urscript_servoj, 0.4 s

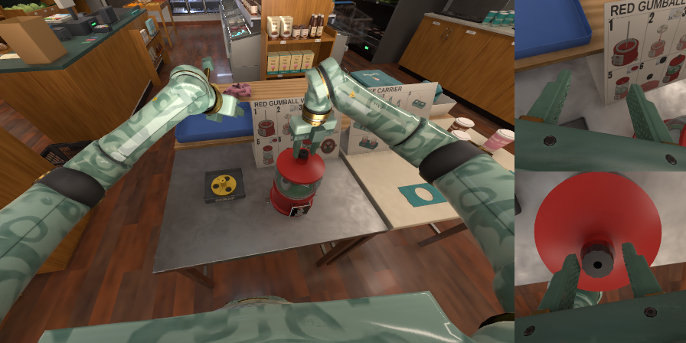R joints 73 33 -61 94 -160 138 173, 500 -182 262, 0 -1 -100, 15 -99 1, 46. L joints 69 19 -56 91 61 -84 -122, 637 37 332, 70 -32 -64, -42 -91 1, 60. Torso joints 381. Base. Camera 128 -6 632, 64 -5 -77, -8 -100 0
servoj([1.2808, 0.5726, -1.0606, 1.6456, -2.7956, 2.4031, 3.0231]) # right
rq_move(148) # right
servoj([1.2091, 0.3388, -0.9767, 1.5967, 1.0668, -1.4676, -2.1285]) # left
rq_move(116) # left
set_torso([0.381])
set_base([0.000, 0.000, 0.0000])

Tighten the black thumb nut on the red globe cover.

servoj([1.4081, 0.6388, -1.0792, 1.6345, -2.7346, 2.4788, 2.9368]) # right
servoj([1.2095, 0.3380, -0.9771, 1.5961, 1.0665, -1.4678, -2.1284]) # left
set_base([0.000, 0.000, 0.0002])
